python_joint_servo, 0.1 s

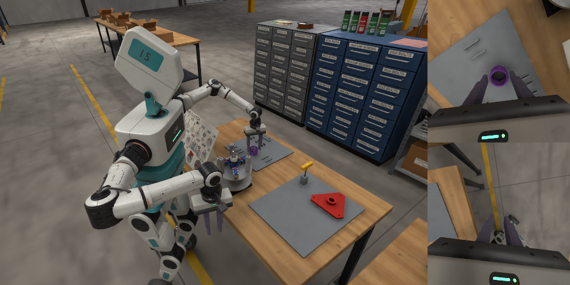R joints 129 66 -122 114 -75 89 -77, 399 -328 1028, 0 0 -100, -86 -50 0, 30. L joints 97 68 -122 85 -85 65 -49, 450 472 831, 0 1 -100, -90 -43 0, 64. Torso joints 384. Base. Camera 579 -878 1789, -24 80 -56, 97 25 -5
right.servo_j([2.250, 1.158, -2.121, 1.983, -1.304, 1.545, -1.350])
right.gripper.move(0.030)
left.servo_j([1.699, 1.187, -2.133, 1.485, -1.485, 1.137, -0.854])
left.gripper.move(0.064)
torso.move(0.384)
base.move(0.000, 0.000, 0.000)

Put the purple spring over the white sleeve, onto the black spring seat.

left.servo_j([1.688, 1.183, -2.133, 1.479, -1.483, 1.127, -0.857])
left.gripper.move(0.041)
